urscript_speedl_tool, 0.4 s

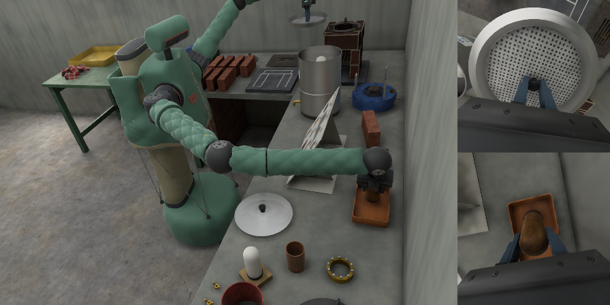R 375 908 909, 14 92 36, 93 0 -37, 49. L 346 588 1963, 0 100 0, 27 0 96, 21. Camera 1002, -10 58 80, 99 17 0

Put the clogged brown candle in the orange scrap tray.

speedl(in_tool([-0.091, -0.001, 0.040, 0.00, 0.01, 0.01]), a=5) # right
rq_move(165) # right
speedl(in_tool([0.000, -0.001, 0.000, 0.00, 0.00, 0.00]), a=5) # left
rq_move(255) # left
